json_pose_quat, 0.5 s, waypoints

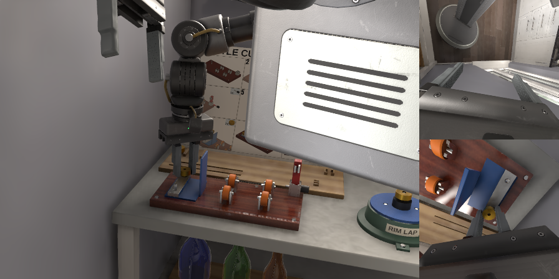R 563 -273 909, 0 0 -100, 42 91 0, 27. L 393 45 1222, -42 34 -84, -19 88 44, 110. Camera -73 497 1358, 56 -75 -35, -79 -61 5
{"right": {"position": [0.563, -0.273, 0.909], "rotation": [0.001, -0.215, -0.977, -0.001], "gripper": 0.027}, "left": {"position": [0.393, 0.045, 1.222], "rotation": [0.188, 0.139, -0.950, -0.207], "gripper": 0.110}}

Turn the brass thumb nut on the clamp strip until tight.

{"right": {"position": [0.563, -0.272, 0.908], "rotation": [0.001, 0.353, -0.936, -0.001], "gripper": 0.042}, "left": {"position": [0.393, 0.046, 1.222], "rotation": [0.188, 0.140, -0.950, -0.206]}}
